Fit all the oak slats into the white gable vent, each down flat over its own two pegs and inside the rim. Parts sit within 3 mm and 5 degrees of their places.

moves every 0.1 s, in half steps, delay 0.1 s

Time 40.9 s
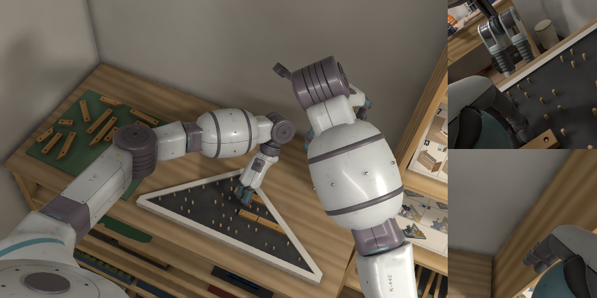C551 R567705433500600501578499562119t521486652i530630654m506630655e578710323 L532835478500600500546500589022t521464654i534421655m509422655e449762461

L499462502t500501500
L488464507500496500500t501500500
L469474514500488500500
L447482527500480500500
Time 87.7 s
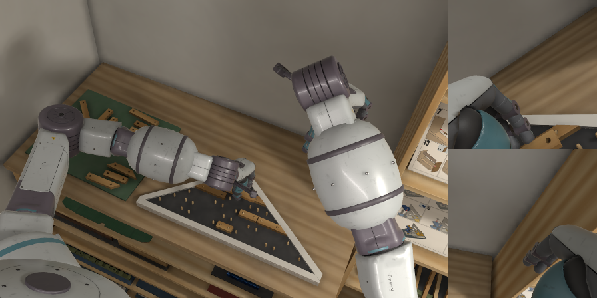C551 R567705433500600501578499562119t521486652i530630654m506630655e578710323 L525826475501600501457501410018t522464653i534425655m509424655e399756470

L500506492497500503500
L500512492
L500516494498498501500
L499522496
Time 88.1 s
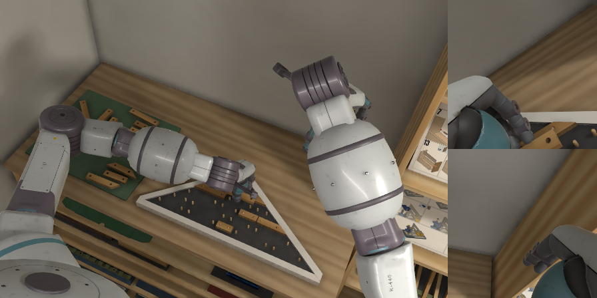C551 R567705433500600501578499562119t521486652i530630654m506630655e578710323 L525828474499600499457499410018t522464653i534425655m509424655e400756470

L501524498499500502500
L500520500
L502514501
L500512500
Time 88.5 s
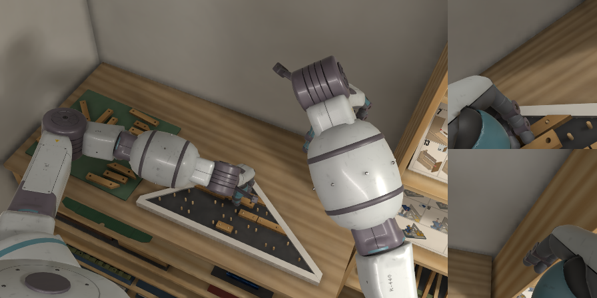C551 R567705433500600501578499562119t521486652i530630654m506630655e578710323 L525832473498600499458498409018t522464653i534425655m509424655e401758470

L500512500
L500508500
L500504500e502494501
hold
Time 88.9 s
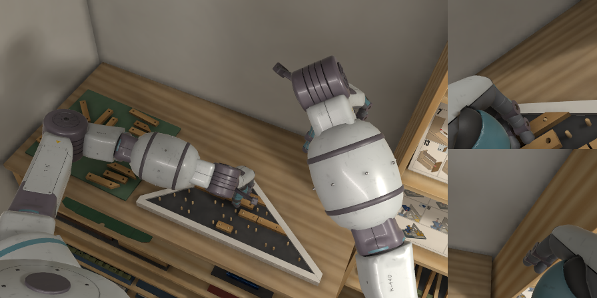C551 R567705433500600501578499562119t521486652i530630654m506630655e578710323 L525835473498600499458498409018t521464653i534425655m509425655e401759470

hold
hold
L500502500
Lt501496500m500501500
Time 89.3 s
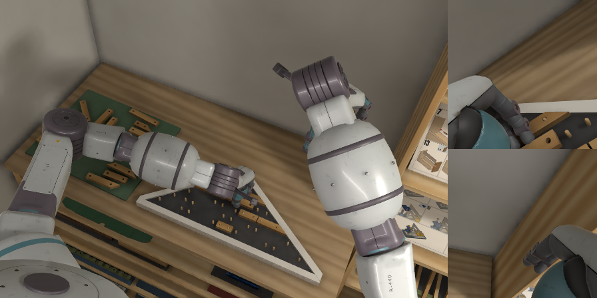C551 R567705433500600501578499562119t521486652i530630654m506630655e578710323 L525835473498600499458498409018t522464653i534425655m509425654e401758470

Lt500499500i500501500
L500500500t500500499i500499500m500499500
L500498500t500500499
L500496500t500501500i500498500m500498500
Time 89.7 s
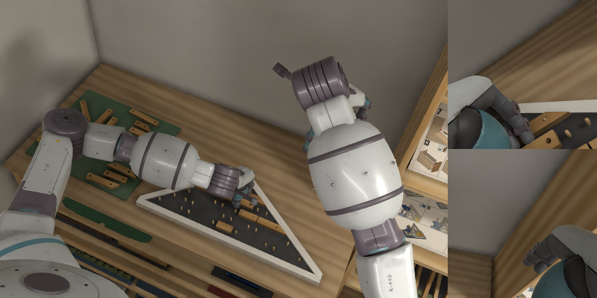C551 R567705433500600501578499562119t521486652i530630654m506630655e578710323 L525835473498600499458498409019t522464653i534425655m509424655e401758470

L502488501i500498500m500498500
L502480501t500503500i500495500m500496500
L500476500t500501500
L498476501t500499500
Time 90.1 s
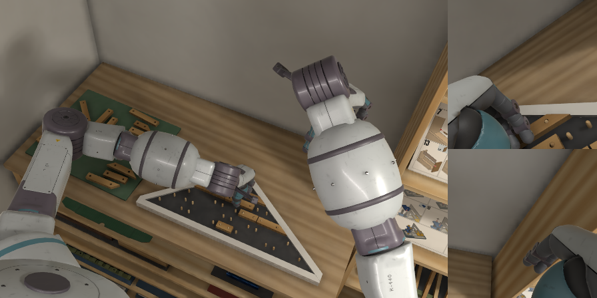C551 R567705433500600501578499562119t521486652i530630654m506630655e578710323 L525832473498600499458498409023t521466653i534422655m509422654e401758470

L484476506500494500500m500499500
L467476514500488500500
L439482525500480500500
L414486533500470500500i499500500e436480499
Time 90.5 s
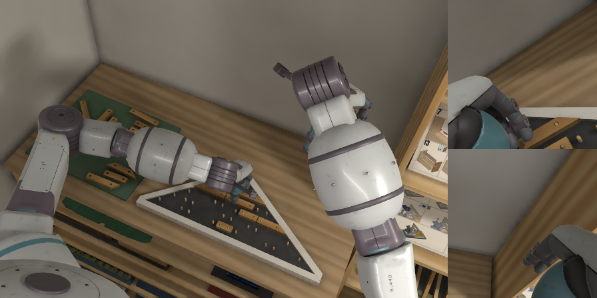C551 R567705433500600501578499562119t521486652i530630654m506630655e578710323 L522827475499600499462498408025t522465653i534419655m509419655e398756470

L393492541500462500500e424478496
L382492546500458500500e418478490
L375496547500458500500e414478487
L377496549502456501500e419476484
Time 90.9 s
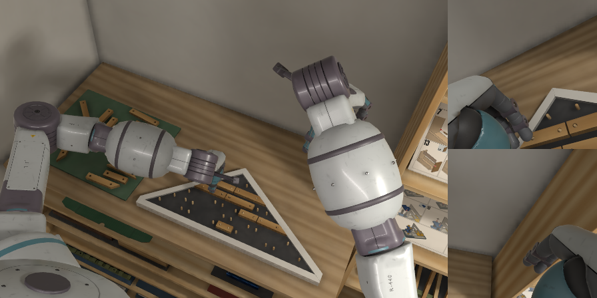C551 R567705433500600501578499562119t521486652i530630654m506630655e578710323 L497825484500600498490498400025t522465653i533419655m509419655e377750468

L375500547501456502500
L377496549501456502500
L375500549499456502500
L375500549499456502500
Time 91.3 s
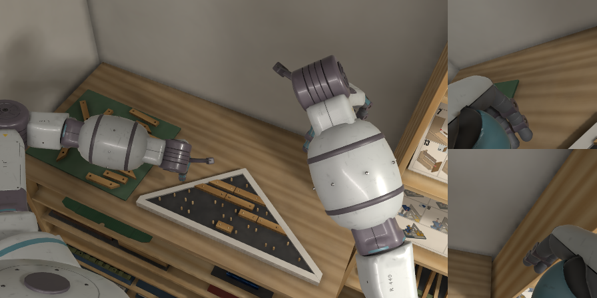C551 R567705433500600501578499562119t521486652i530630654m506630655e578710323 L470824494501600499523499403025t522465653i533419655m509419655e361745463

L377498549501456502500
L377500547501458502500
L375502547501458502500
L377502549502456501500
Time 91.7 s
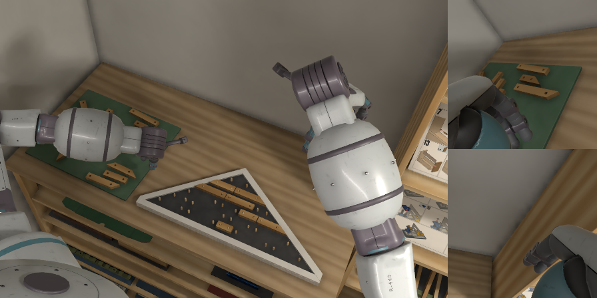C551 R567705433500600501578499562119t521486652i530630654m506630655e578710323 L447825503501600499549499413025t522465653i533419655m509419655e350741459

L377506547499456502500
L377508547499456502500
L377512549501456502500
L377514549501458502500
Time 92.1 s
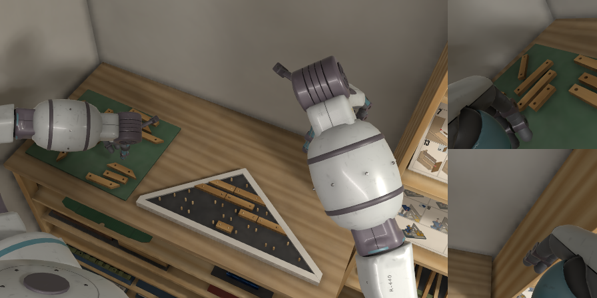C551 R567705433500600501578499562119t521486652i530630654m506630655e578710323 L417826514501600499577499436025t522465653i533419655m509419655e338734451

L375514547501458502500
L378512545501458502500
L391510541502462501500
L407506537502466501500
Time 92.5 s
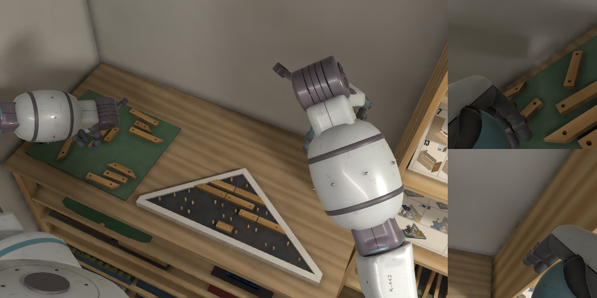C551 R567705433500600501578499562119t521486652i530630654m506630655e578710323 L394829523500600500591500460025t522465653i533419655m509419655e333731448

L428502528501474502500
Re500498500 L449502521501482502500e495506496
L467502514499488502500
L479498509500492500500
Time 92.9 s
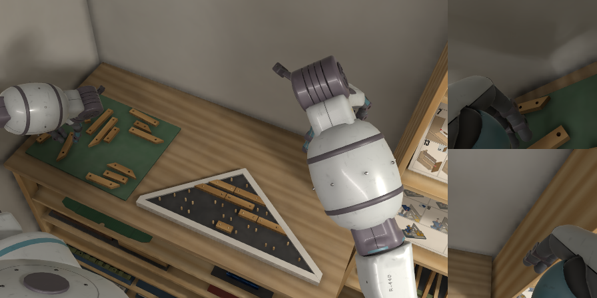C551 R567705433500600501578499562119t521486652i530630654m506630655e578710323 L378830529500600500598500478025t522465653i533419655m509419655e332731447

L488500505
L496500501
L498500499
hold
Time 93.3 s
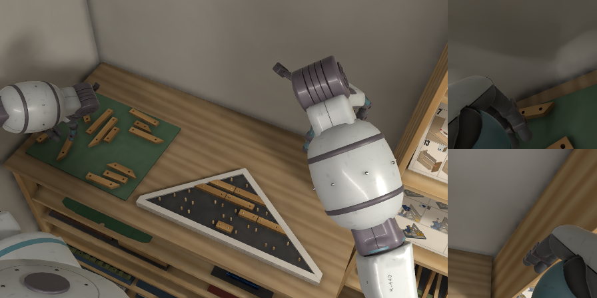C551 R567705433500600501578499562119t521486652i530630654m506630655e578710323 L375830530500600500598500482025t522465653i533419655m509419655e331731447

hold
L501514502
L501528504500498500500
L501538504
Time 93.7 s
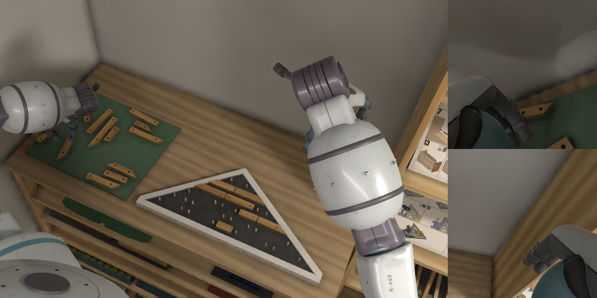C551 R567705433500600501578499562119t521486652i530630654m506630655e578710323 L375831530500600500598500482025t522465653i533419655m509419655e331731447

L501536502
L500530500
L498522499
L500514500
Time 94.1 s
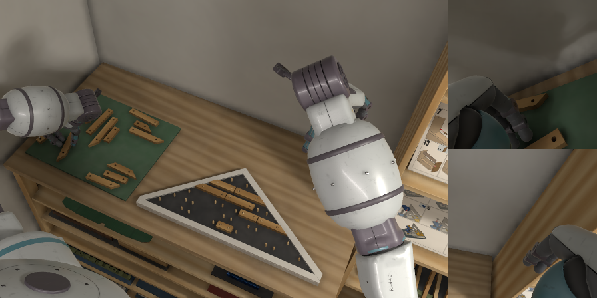C551 R567705433500600501578499562119t521486652i530630654m506630655e578710323 L375839531500600500599500483025t522465653i533419655m509419655e334733449

L500508500
L500504500
hold
hold
hold
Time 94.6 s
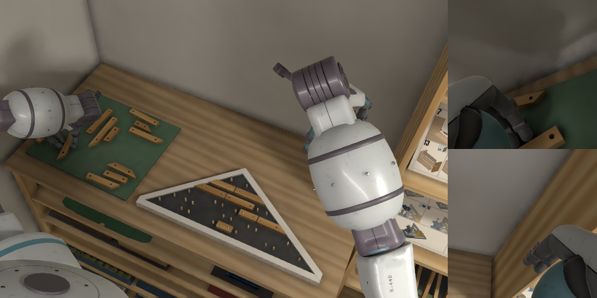C551 R567705433500600501578499562119t521486652i530630654m506630655e578710323 L375840531500600500599500483025t521465653i533419655m509419655e335734449

L500502500t500498500i500502500m500502500
L500500500t500495500i500505500m500505500
Lt500495500i500506500m500505500
Lt500495500i500506500m500505500
Lt500497499i500501499m500501499
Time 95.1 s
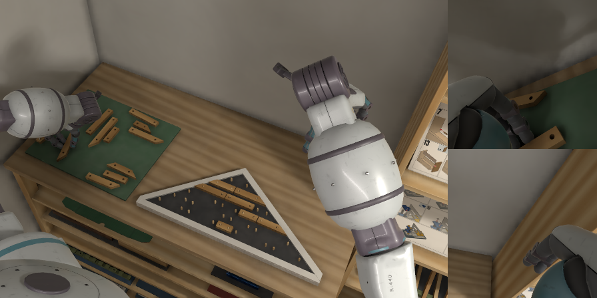C551 R567705433500600501578499562119t521486652i530630654m506630655e578710323 L375840531500600500599500483019t521463654i533423655m509423655e334734449

L500500500t500496499i500501499m500501499
L500496500
L500488500
L500478500
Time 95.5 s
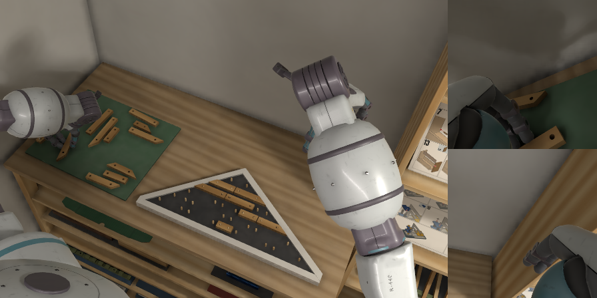C551 R567705433500600501578499562119t521486652i530630654m506630655e578710323 L375839531500600500599500483019t521463654i534423655m509423655e334734449

L502468499500502500500
L512458495500508500500
L522452487500518500500
L540460476500532500500
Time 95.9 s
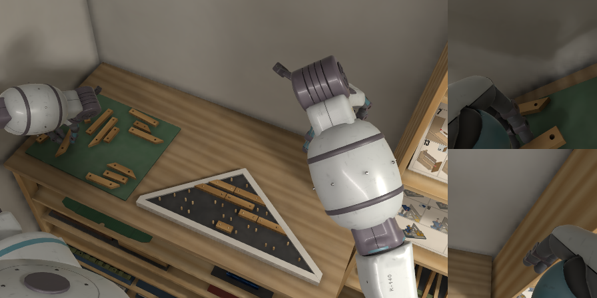C551 R567705433500600501578499562119t521486652i530630654m506630655e578710323 L377831530500600500597500476019t521463654i534423655m509423655e331731447

L557470466500544500500
L572482457500554500500
L581488454498562499500
L584492450498566499500
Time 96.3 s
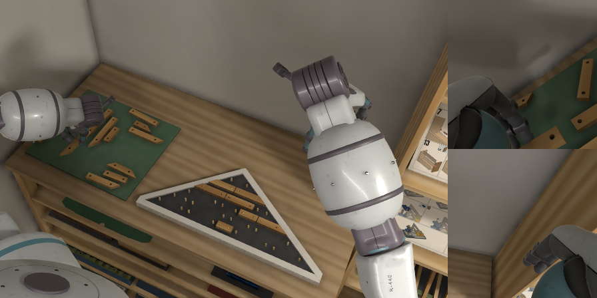C551 R567705433500600501578499562119t521486652i530630654m506630655e578710323 L391826521499600501581501441019t521463654i534423655m509423655e327727443

L584494450499566498500
L584498450499566498500e483496485
L582498450499566498500
L584498450499566498500
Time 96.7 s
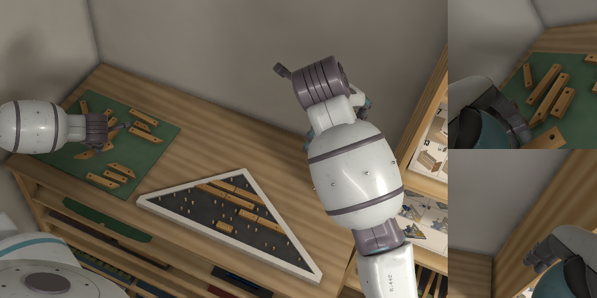C551 R567705433500600501578500562119t521486652i530630654m506630655e579710323 L409825511499600501544501410019t521463654i534423655m509423655e325726441

L584498450499564498500
L584500450499564498500
L584502450499566498500
L586502451499566498500
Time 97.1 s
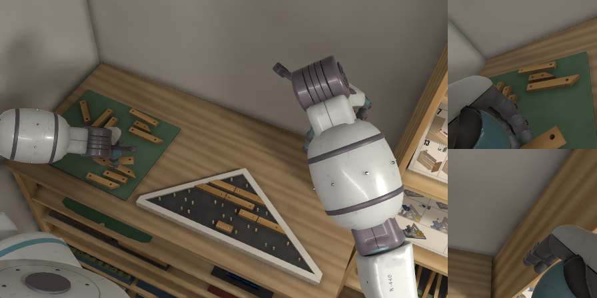C551 R567705433500600501578499562119t521486652i530630654m506630655e579710323 L427824500499600501497501400019t521463654i534423655m509423655e324725440

L586502451499566498500t501496498
L584502450499566498500
L584502450497566497500
L584500452497566497500
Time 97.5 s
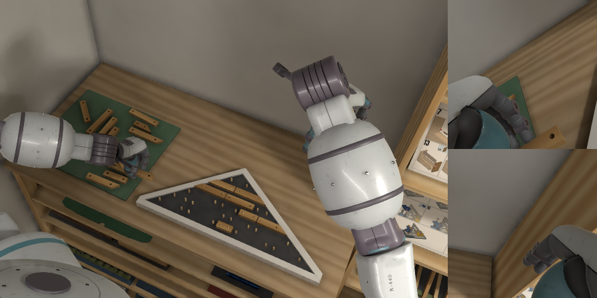C551 R567705433500600501578499562119t521486652i530630654m506630655e578710323 L446824489499600501450500413019t522462653i534423655m509423655e327727443

L585500453499566498500
L585502453499566498500
L585502453499566498500
L585502453498566499500
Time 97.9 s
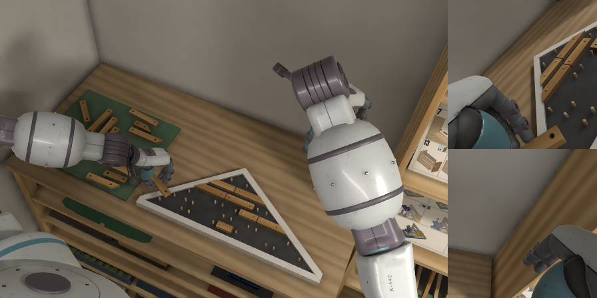C551 R567705433500600501578499562119t521486652i530630654m506630655e579710323 L464824479500600501415500447019t522462653i534423655m509423655e334731448

L585500453496566499500
L585500453496566499500
L585502453499566498500e570538540
L586502451498566499500e580540541
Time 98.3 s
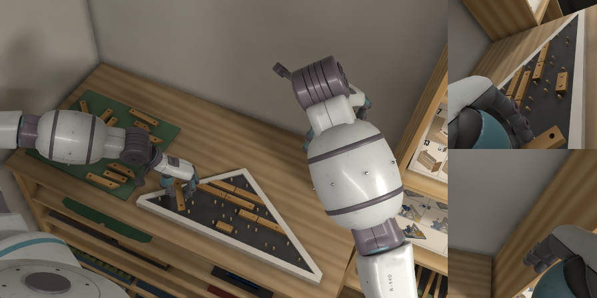C551 R567705433500600501578499562119t521486652i530630654m506630655e578710323 L479824470500600500401500487019t522462653i534423655m509423655e342738454

L588500451498566499500e590542541
L588502450496566499500
L586506451498566499500
L588502451498566499500
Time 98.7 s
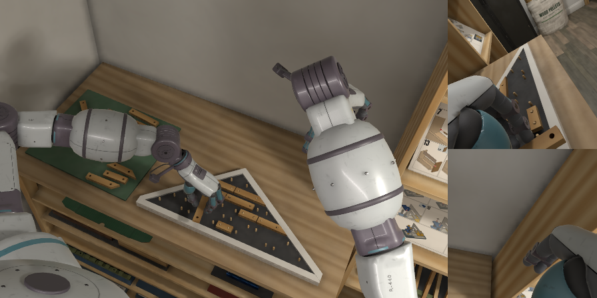C551 R567706433500600501578500562119t521486652i530630654m506630655e579710323 L497825459500600500406500535019t522462653i534423655m509423655e361747463

L586500451500566500500
L584504450500566500500e632538519
L584502450500564500500e638532513
L586502451499564502500e642530504
